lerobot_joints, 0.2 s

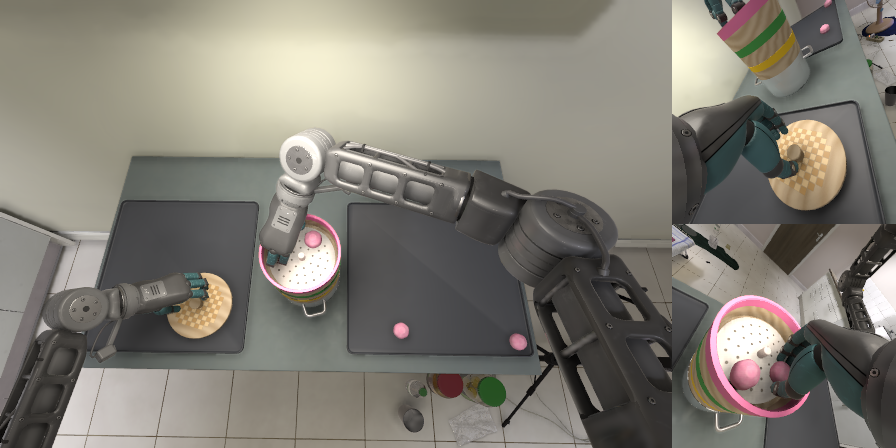R joints 68 10 -87 78 108 -77 -101, 411 103 199, 8 19 -98, -93 36 0, 33, tips 14 21 125, 24 68 126, 6 69 125, -10 43 55. L joints -32 35 14 116 70 -67 -64, 315 334 75, 0 0 -100, -49 87 0, 47, tips 15 -15 124, 21 -78 125, 3 -77 125, -12 -78 122. Torso joints 479. Base. Head 0 69. Camera 216 0 818, 36 0 -93, 0 -100 0
{"right_j1.pos": 68.5, "right_j2.pos": 9.6, "right_j3.pos": -87.0, "right_j4.pos": 77.6, "right_j5.pos": 107.5, "right_j6.pos": -76.7, "right_j7.pos": -101.0, "right_grip.pos": 34, "right_thumb_x.pos": 14.5, "right_thumb_y.pos": 20.7, "right_thumb_z.pos": 124.6, "right_index_x.pos": 24.1, "right_index_y.pos": 68.1, "right_index_z.pos": 125.7, "right_middle_x.pos": 6.4, "right_middle_y.pos": 68.9, "right_middle_z.pos": 125.2, "right_ring_x.pos": -9.9, "right_ring_y.pos": 42.9, "right_ring_z.pos": 55.3, "left_j1.pos": -32.2, "left_j2.pos": 35.2, "left_j3.pos": 13.7, "left_j4.pos": 115.8, "left_j5.pos": 69.8, "left_j6.pos": -67.1, "left_j7.pos": -63.7, "left_grip.pos": 49, "left_thumb_x.pos": 14.9, "left_thumb_y.pos": -15.4, "left_thumb_z.pos": 124.1, "left_index_x.pos": 21.4, "left_index_y.pos": -78.1, "left_index_z.pos": 125.1, "left_middle_x.pos": 3.5, "left_middle_y.pos": -77.3, "left_middle_z.pos": 124.9, "left_ring_x.pos": -12.2, "left_ring_y.pos": -78.2, "left_ring_z.pos": 121.9, "t1.pos": 479.4, "forward.pos": 0.0, "left.pos": 0.0, "turn_left.pos": 0.0, "pan.pos": 0.0, "tilt.pos": 68.8}

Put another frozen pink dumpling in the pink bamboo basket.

{"right_j1.pos": 69.9, "right_j2.pos": 9.9, "right_j3.pos": -87.0, "right_j4.pos": 78.7, "right_j5.pos": 108.6, "right_j6.pos": -77.0, "right_j7.pos": -100.1, "right_grip.pos": 60, "right_thumb_x.pos": 14.5, "right_thumb_y.pos": 7.7, "right_thumb_z.pos": 123.6, "right_index_x.pos": 24.1, "right_index_y.pos": 85.1, "right_index_z.pos": 124.7, "right_middle_x.pos": 6.4, "right_middle_y.pos": 83.9, "right_middle_z.pos": 125.2, "right_ring_x.pos": -9.9, "right_ring_y.pos": 40.9, "right_ring_z.pos": 61.3, "left_j1.pos": -32.2, "left_j2.pos": 35.2, "left_j3.pos": 13.6, "left_j4.pos": 115.7, "left_j5.pos": 69.8, "left_j6.pos": -67.1, "left_j7.pos": -63.8, "left_grip.pos": 49, "left_thumb_x.pos": 14.7, "left_thumb_y.pos": -15.5, "left_thumb_z.pos": 124.1, "left_index_x.pos": 21.4, "left_index_y.pos": -78.1, "left_index_z.pos": 125.1, "left_middle_x.pos": 3.6, "left_middle_y.pos": -76.6, "left_middle_z.pos": 124.7, "left_ring_x.pos": -12.6, "left_ring_y.pos": -78.7, "left_ring_z.pos": 121.8, "t1.pos": 480.2, "forward.pos": 0.0, "left.pos": 0.1, "turn_left.pos": 0.0, "pan.pos": 0.0, "tilt.pos": 68.8}
